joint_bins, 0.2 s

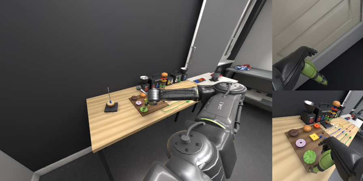R joints 61 104 -74 127 45 -75 124, 353 -527 70, 34 4 -94, 14 -99 1, 60, tips 15 -4 124, 15 98 125, 6 43 74, -9 40 66, -21 39 60. L joints 60 30 -9 140 -5 -102 109, 453 288 475, 96 -25 12, -23 -96 -16, 96, tips 15 12 123, 21 -106 124, 4 -106 125, -13 -107 122, -28 -104 102. Torso joints 377. Base. Head -50 31. Camera 78 -70 520, 55 -66 -52, -77 -64 0

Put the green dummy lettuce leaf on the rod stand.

122 116 122 120 117 132 137 137 128 130 128 128 126 128 128 128 128 128 128 128 128 128 128 128 128 128 128 128 128 128 255 128 128 128 128 128 128 128 128 128 128 128 128 128 128 128 128 128 128 128 128 128
